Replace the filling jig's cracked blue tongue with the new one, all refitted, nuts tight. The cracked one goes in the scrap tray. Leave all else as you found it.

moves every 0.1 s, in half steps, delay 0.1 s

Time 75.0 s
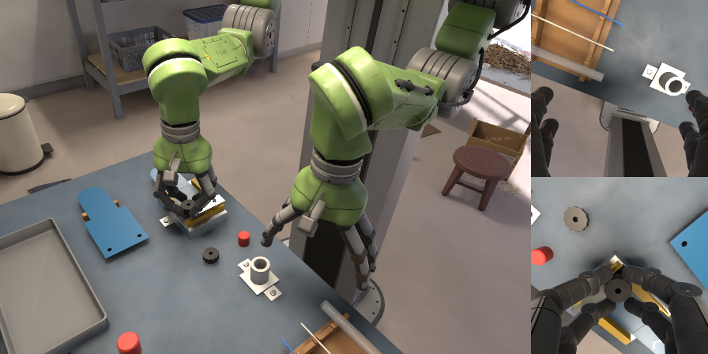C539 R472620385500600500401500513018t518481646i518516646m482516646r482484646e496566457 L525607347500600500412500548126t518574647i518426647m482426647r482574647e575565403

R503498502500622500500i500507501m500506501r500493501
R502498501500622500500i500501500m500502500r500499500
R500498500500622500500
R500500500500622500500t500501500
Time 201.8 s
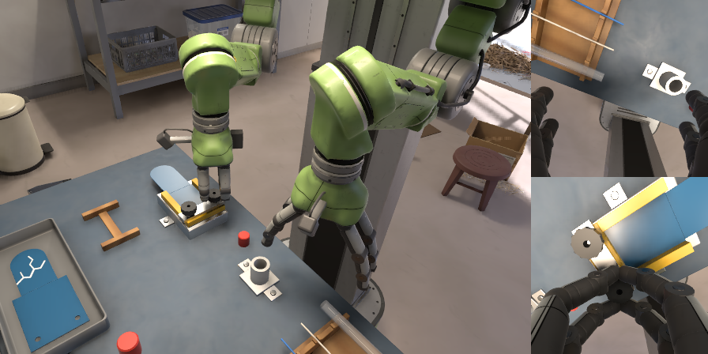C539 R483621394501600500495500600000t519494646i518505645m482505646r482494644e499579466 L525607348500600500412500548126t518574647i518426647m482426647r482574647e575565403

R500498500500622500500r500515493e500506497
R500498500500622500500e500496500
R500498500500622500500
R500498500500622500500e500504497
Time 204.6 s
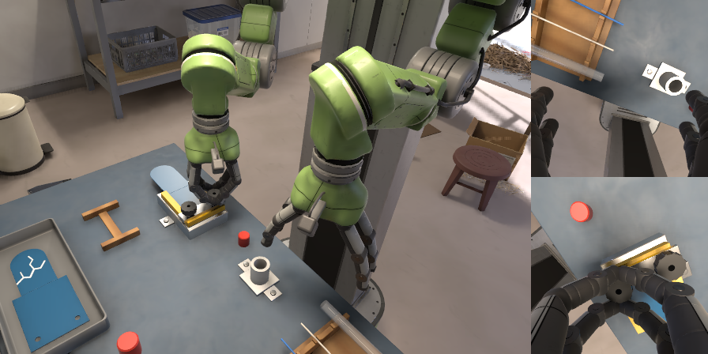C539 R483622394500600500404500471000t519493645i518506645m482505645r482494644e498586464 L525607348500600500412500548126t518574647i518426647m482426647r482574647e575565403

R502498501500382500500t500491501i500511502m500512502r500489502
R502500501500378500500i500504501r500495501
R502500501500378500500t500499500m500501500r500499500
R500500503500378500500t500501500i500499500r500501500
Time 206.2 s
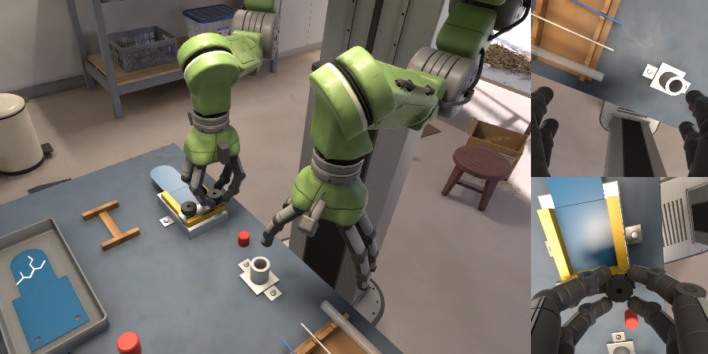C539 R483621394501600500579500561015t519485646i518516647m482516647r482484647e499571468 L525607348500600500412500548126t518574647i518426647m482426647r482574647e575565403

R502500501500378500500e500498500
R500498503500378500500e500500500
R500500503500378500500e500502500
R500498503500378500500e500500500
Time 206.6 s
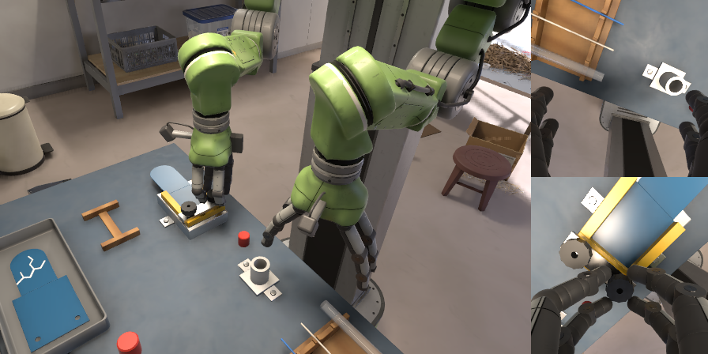C539 R483621394500600500491500600015t519485646i518516647m482516647r482484647e499571468 L525607348500600500412500548126t518574647i518426647m482426647r482574647e575565403

R502500501499378502500e500500500
R500498500499378502500e500500500
R500500500500376500500e500500500
R500498500500378500500e500500500
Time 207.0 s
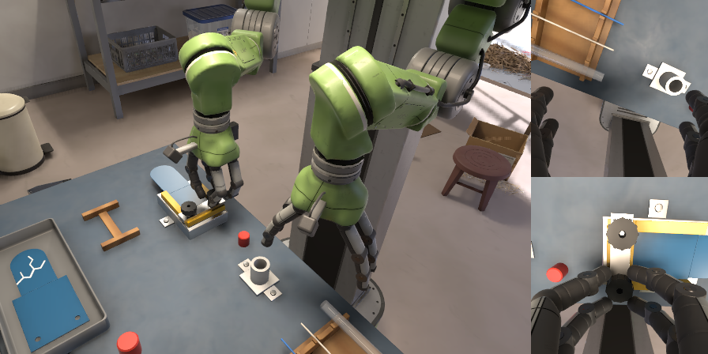C539 R483621394500600500424500565015t519485646i518516647m482516647r482484647e499571468 L525607348500600500412500548126t518574647i518426647m482426647r482574647e575565403

R502500501500378500500e500500500
R500500503500386500500
R500500503500426500500
hold
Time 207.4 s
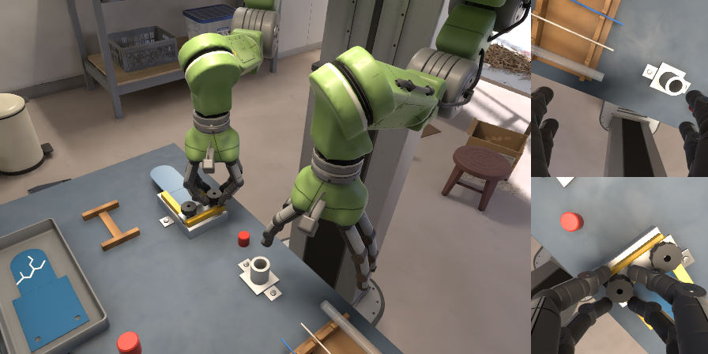C539 R483621394500600500401500487015t519485646i518516647m482516647r482484647e499570468 L525607348500600500412500548126t518574647i518426647m482426647r482574647e575565403

hold
R502498501500500500500
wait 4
Rt500505500i500495500m500495500r500505500
R500500500500502500500
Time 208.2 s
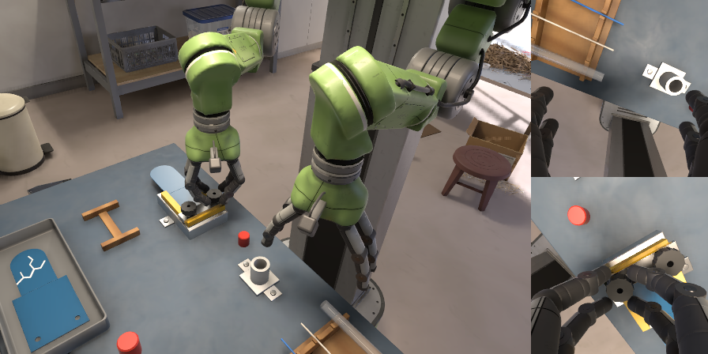C539 R483621394500600500402500482015t519485646i518516647m482516647r482484647e499569468 L525607348500600500412500548126t518574647i518426647m482426647r482574647e575565403

Rt500505500i500495500m500494500r500505500
R500500503500502500500t500505500i500495500m500494500r500505500
R500500503500504500500t500505500i500495500m500494500r500506500
R500500500500512500500t500505500i500495500m500494500r500506500
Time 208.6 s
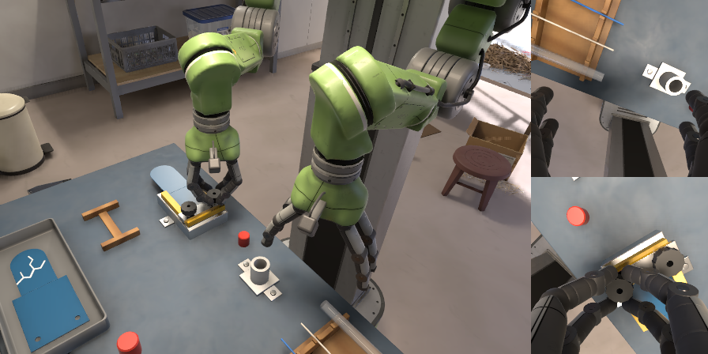C539 R483621394500600500401500483002t519492647i518510647m482509647r482490647e499569468 L525607348500600500412500548126t518574647i518426647m482426647r482574647e575565403

R500500500500550500500t500503499i500495498m500495498r500505498
R502500501500594500500t500507497i500490496m500489495r500510495
R500500500500616500500t500510495i500486493m500484492r500514493
R500498500500622500500t500511494i500485492m500483491r500515492
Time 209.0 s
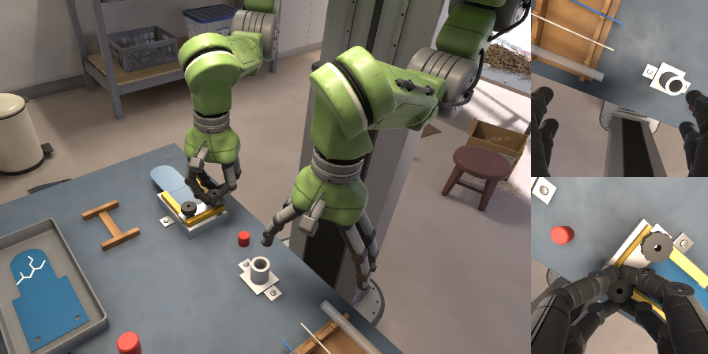C539 R483621394500600500404500529000t519494647i518507647m482507647r482494646e499571468 L525607348500600500412500548126t518574647i518426647m482426647r482574647e575565403

R502498501500622500500t500512494i500483491m500482490r500517491
R502498501500622500500t500513493i500481490m500479489r500519490
R502498501500622500500
R500498500500622500500
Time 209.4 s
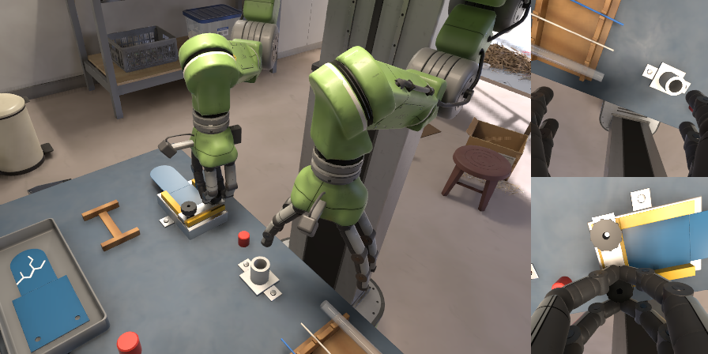C539 R483621394501600500462500593000t519495646i518506646m482506646r482495646e499576467 L525607348500600500412500548126t518574647i518426647m482426647r482574647e575565403

R500498500500622500500
R502498501500622500500
R502498501500622500500e500508497
R500498500500622500500
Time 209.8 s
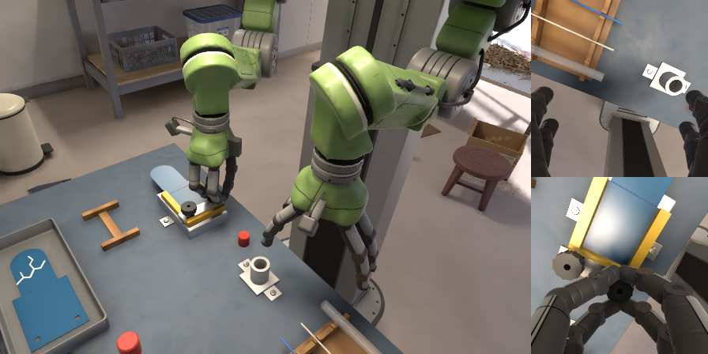C539 R483621394500600499548500588000t519495646i518506646m482506647r482495646e499581466 L525607348500600500412500548126t518574647i518426647m482426647r482574647e575565403

R502498501500622500500e500498497
R502498501500622500500e500496497
R502498501500622500500e500494500 Le500502500
R499498502500622500500m500482490
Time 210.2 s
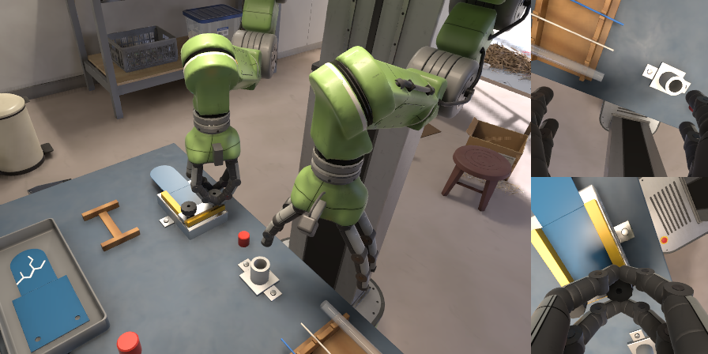C539 R483621394500600500598500518000t519495646i518506646m482504646r482497645e499581466 L525607348500600500412500548126t518574647i518426647m482426647r482574647e575564403

R499498502500622500500
R500498503500622500500
R502498501500622500500
R502498501498622499500
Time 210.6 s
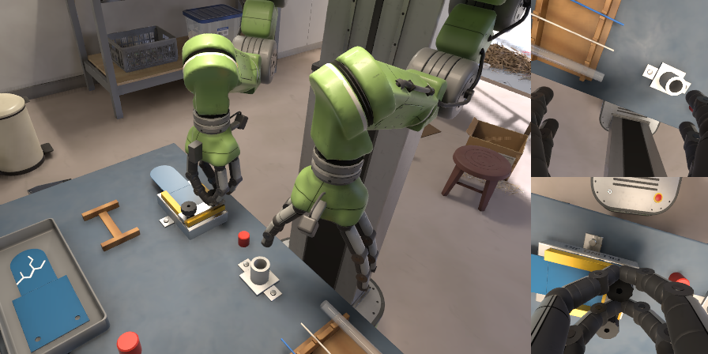C539 R483621394500600500576500435000t519495646i518506646m482504646r482497645e499584465 L525607347500600500412500548126t518574647i518426647m482426647r482574647e575565403

R500498503498622499500
R502498501500620500500
R502498501501622498500
R502498501500622500500
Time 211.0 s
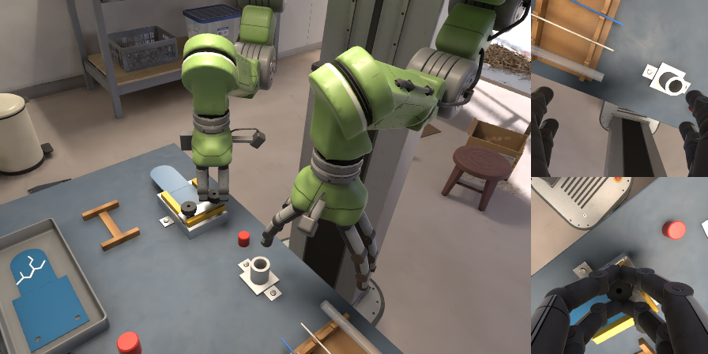C539 R483621394500600500498500400000t519495646i518506646m482504646r482497645e498587464 L525607347500600500412500548126t518574647i518426647m482426647r482574647e575565403

R502498501500622500500
R502498501500622500500
R502498501498622499500
R502498501498614499500
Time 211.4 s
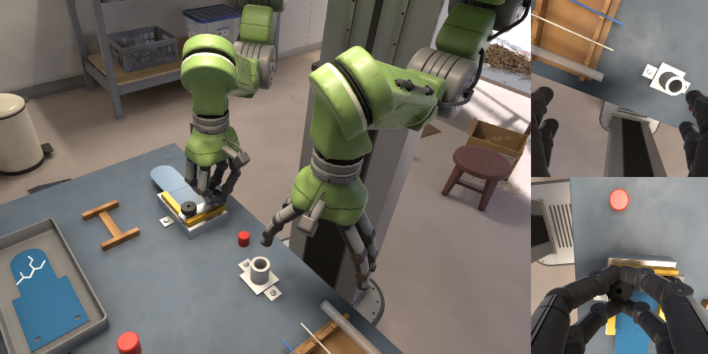C539 R483622394500600500421500438000t519495646i518506646m482504646r482497645e498587463 L525607348500600500412500548126t518574647i518426647m482426647r482574647e575565403

R502498501500574500500
hold
Rt499511495i500484492m500484492r500513494
Rt499509496i500487494m500487494r500510495
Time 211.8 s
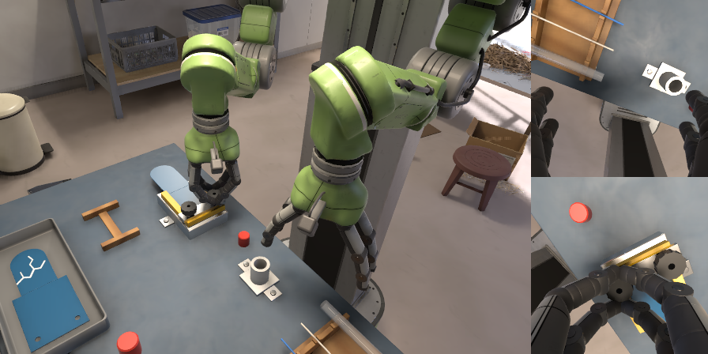C539 R483622394500600500403500477000t519495646i518506646m482504646r482497645e498587464 L525607348500600500412500548126t518574647i518426647m482426647r482574647e575565403

hold
Rt499505497i500492496m500493496r500505497
R502500501499490502500t499496499i500502499m500503499r500495500
R502500501499450502500t499491500i500509500m500511500r500488501
R502498501500406500500t499490501i500510501m500512501r500487502
R502498501500382500500t500492501i500509501m500512501r500488502
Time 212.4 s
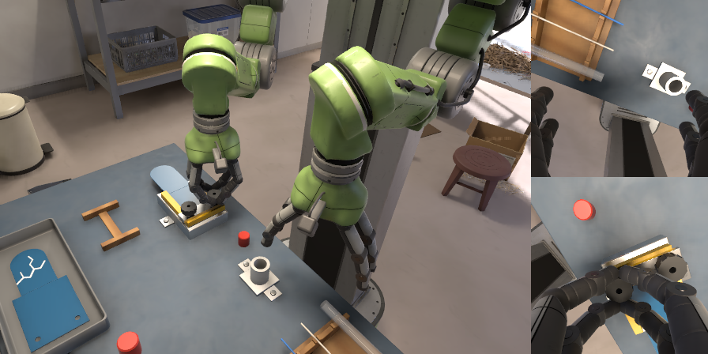C539 R483622394500600500407500463002t519491646i518509646m482507645r482493645e498587464 L525607348500600500412500548126t518574647i518426647m482426647r482574647e575565403

R500500500500378500500t500497500i500504500m500506501r500495501
R499500502500378500500t501500500i500501500m500501500r500499500
R500500503500378500500t500501500i500499500r500501500
R500500503500378500500
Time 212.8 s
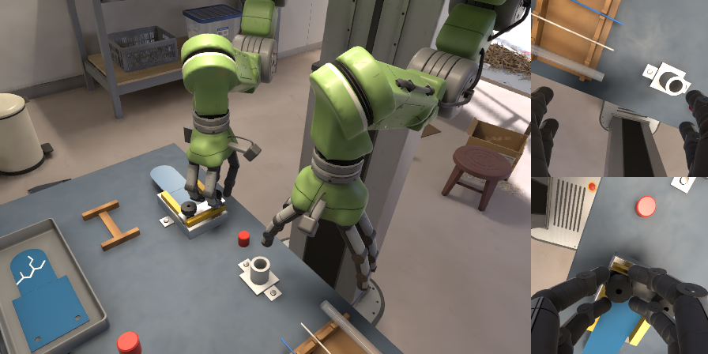C539 R483621394500600500468500405017t518483646i518516646m482517647r482483646e499583465 L525607347500600500412500548126t518574647i518426647m482426647r482574647e575565403

R500498500500378500500m500499500
R500498500500380500500
R502500501499378502500
R502500501499378502500
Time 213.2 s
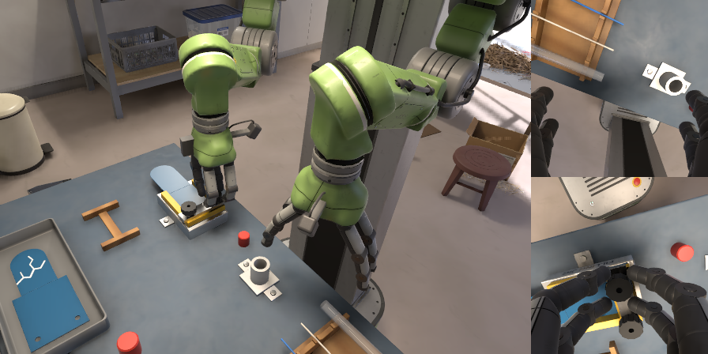C539 R483621394500600500554500416015t518484646i518516646m482516646r482484646e499579466 L525607348500600500412500548126t518574647i518426647m482426647r482574647e575565403

R502498501500378500500
R500498503500378500500
R500500503500378500500
R500500500500378500500
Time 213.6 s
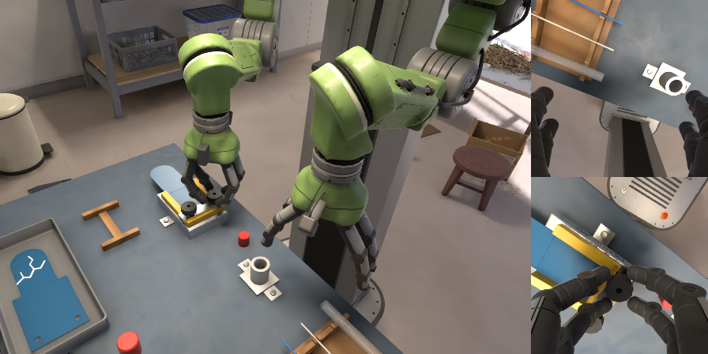C539 R483621394500600500599500489015t518484646i518516646m482516646r482484646e499575467 L525607348500600500412500548126t518574647i518426647m482426647r482574647e575565403

R500498500499378502500
R500498503499378502500
R500500503500378500500e500492503
R502500501500378500500e500502500
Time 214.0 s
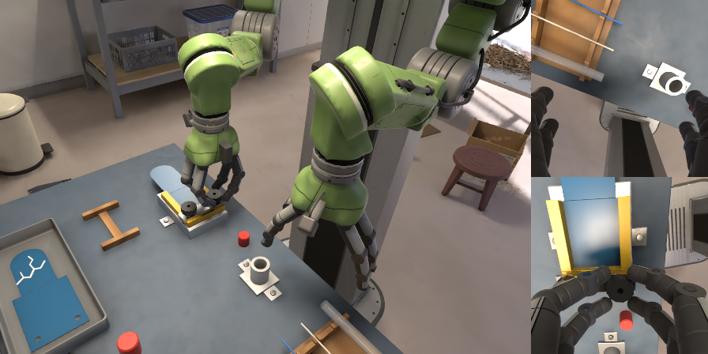C539 R483621394500600500571500570015t518484646i518516646m482516646r482484646e499571468 L525607348500600500412500548126t518574647i518426647m482426647r482574647e575565403

R500500500500378500500
R500498500500378500500e500498500
R500498503500378500500e500504500
R502498501499378502500
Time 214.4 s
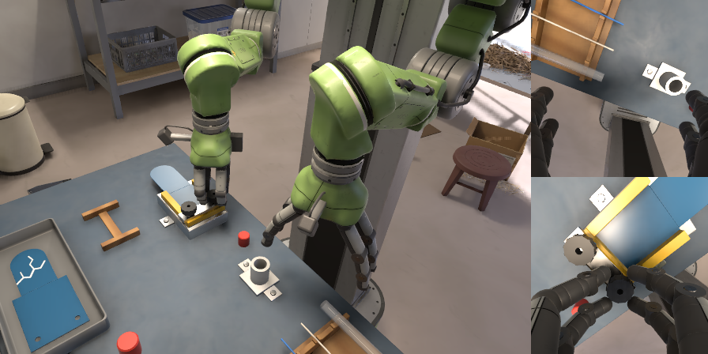C539 R483622394500600500480500598015t518484646i518516646m482516646r482484646e499571468 L525607348500600500412500548126t518574647i518426647m482426647r482574647e575565403

R502500501500378500500e500496503
R500500503500378500500e500502500
R499498502500378500500
R500498500500378500500
